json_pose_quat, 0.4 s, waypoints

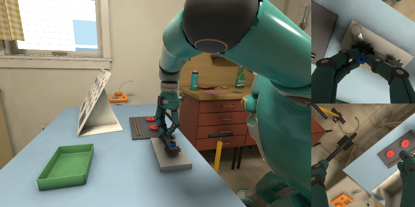R 478 -167 341, 0 0 -100, 0 100 0, 126, tips 0 -75 146, 12 74 147, -12 74 147. L 430 227 75, 1 0 -100, -88 47 0, 9, tips 0 12 145, 12 -15 147, -12 -13 146. Base. Camera 253 725 318, 40 -88 -26, -91 -42 3
{"right": {"position": [0.478, -0.167, 0.341], "rotation": [0.002, 0.000, 1.000, 0.001], "gripper": 0.126, "thumb": [0.000, -0.075, 0.146], "index": [0.012, 0.074, 0.147], "middle": [-0.012, 0.074, 0.147]}, "left": {"position": [0.430, 0.227, 0.075], "rotation": [0.003, -0.515, 0.857, 0.000], "gripper": 0.009, "thumb": [0.000, 0.012, 0.145], "index": [0.012, -0.015, 0.147], "middle": [-0.012, -0.013, 0.146]}, "base": [0.000, 0.000, 0.000]}

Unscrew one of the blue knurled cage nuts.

{"right": {"rotation": [0.001, 0.000, 1.000, 0.000]}, "left": {"position": [0.430, 0.224, 0.075], "rotation": [0.002, -0.849, 0.528, -0.003], "gripper": 0.000, "thumb": [0.000, 0.002, 0.141], "index": [0.012, -0.006, 0.144], "middle": [-0.012, -0.005, 0.143]}, "base": [0.000, 0.000, -0.001]}
